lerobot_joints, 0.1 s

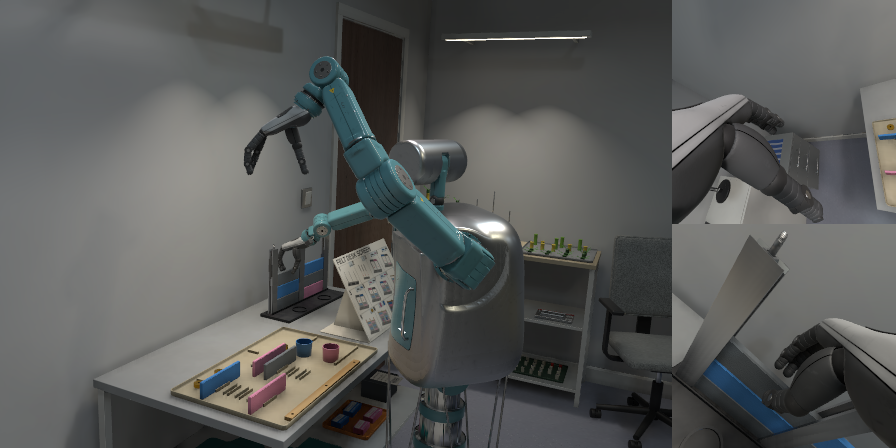R joints 70 102 -88 87 70 -28 38, 384 -698 161, 12 -6 -99, 82 -56 13, 30, tips 15 24 125, 21 69 125, 4 69 125. L joints 132 25 -63 70 79 -115 42, 478 184 624, 0 0 -100, -100 0 0, 96, tips 15 12 123, 21 -106 124, 4 -106 125. Torso joints 347. Base. Camera 550 1477 750, -15 -97 -18, -99 15 4
{"right_j1.pos": 70.3, "right_j2.pos": 101.5, "right_j3.pos": -87.5, "right_j4.pos": 86.7, "right_j5.pos": 70.2, "right_j6.pos": -27.6, "right_j7.pos": 37.8, "right_grip.pos": 31, "right_thumb_x.pos": 15.2, "right_thumb_y.pos": 24.2, "right_thumb_z.pos": 124.6, "right_index_x.pos": 21.2, "right_index_y.pos": 69.3, "right_index_z.pos": 125.1, "right_middle_x.pos": 4.4, "right_middle_y.pos": 68.8, "right_middle_z.pos": 125.0, "left_j1.pos": 131.6, "left_j2.pos": 25.5, "left_j3.pos": -62.6, "left_j4.pos": 69.9, "left_j5.pos": 79.3, "left_j6.pos": -115.1, "left_j7.pos": 41.8, "left_grip.pos": 100, "left_thumb_x.pos": 15.2, "left_thumb_y.pos": 12.0, "left_thumb_z.pos": 123.1, "left_index_x.pos": 21.2, "left_index_y.pos": -105.7, "left_index_z.pos": 124.2, "left_middle_x.pos": 4.1, "left_middle_y.pos": -106.2, "left_middle_z.pos": 125.3, "t1.pos": 347.1, "forward.pos": 0.0, "left.pos": 0.0, "turn_left.pos": 0.0}

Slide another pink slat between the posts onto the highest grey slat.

{"right_j1.pos": 71.5, "right_j2.pos": 103.6, "right_j3.pos": -82.4, "right_j4.pos": 88.3, "right_j5.pos": 74.0, "right_j6.pos": -33.4, "right_j7.pos": 33.1, "right_grip.pos": 31, "right_thumb_x.pos": 15.7, "right_thumb_y.pos": 25.2, "right_thumb_z.pos": 123.8, "right_index_x.pos": 21.0, "right_index_y.pos": 68.5, "right_index_z.pos": 125.1, "right_middle_x.pos": 4.4, "right_middle_y.pos": 69.0, "right_middle_z.pos": 125.1, "left_j1.pos": 131.6, "left_j2.pos": 25.5, "left_j3.pos": -62.6, "left_j4.pos": 69.9, "left_j5.pos": 79.3, "left_j6.pos": -115.1, "left_j7.pos": 41.9, "left_grip.pos": 100, "left_thumb_x.pos": 15.2, "left_thumb_y.pos": 12.0, "left_thumb_z.pos": 123.1, "left_index_x.pos": 21.2, "left_index_y.pos": -105.7, "left_index_z.pos": 124.2, "left_middle_x.pos": 4.1, "left_middle_y.pos": -106.2, "left_middle_z.pos": 125.3, "t1.pos": 347.1, "forward.pos": 0.0, "left.pos": 0.0, "turn_left.pos": 0.0}
